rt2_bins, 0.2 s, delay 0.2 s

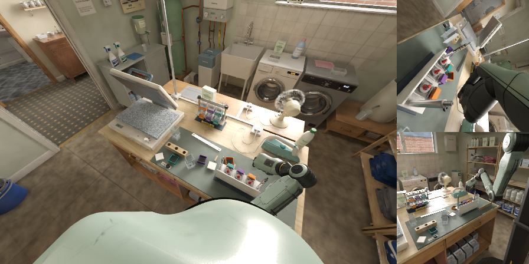R 563 -75 215, 39 -6 -92, 14 99 -1, 0, tips 27 53 96, 23 57 149, 8 52 90, -14 49 80. Base. Camera 93 41 944, 54 33 -78, 53 -85 0

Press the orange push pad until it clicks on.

0 120 129 110 132 156 129 255 128 128 128 128 128 128 128 128 128 128 128 128 128 128 128
